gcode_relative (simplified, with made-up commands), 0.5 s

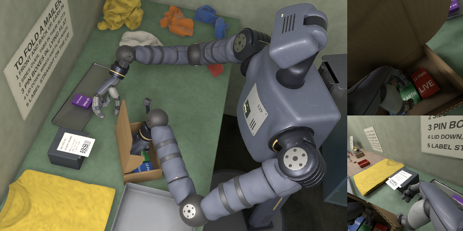R 553 -209 113, -14 70 -70, 99 12 -8, 34, tips 15 24 124, 24 73 125, 7 73 125, -10 40 66, -22 39 60. L 461 -77 36, -23 -2 -97, -97 -6 23, 35, tips 15 -21 124, 23 -70 125, 6 -72 125, -10 -40 66, -21 -39 60. Base. Camera 548 645 1246, -16 -58 -80, -98 17 7

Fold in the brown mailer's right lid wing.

T1 G91 G1 X-26.5 Y31.1 Z-1.6 A0.0 B0.0 C0.0 S36.5
T1 M100 (thumb) 0.2 -1.1 1.1
T1 M100 (index) 0.1 -1.1 0.1
T1 M100 (middle) 0.5 -1.3 -0.1
T2 G91 G1 X0.0 Y0.0 Z0.0 A0.0 B0.0 C0.0 S44.5
T2 M100 (index) 0.1 -2.3 1.2
T2 M100 (middle) 0.3 0.2 1.1
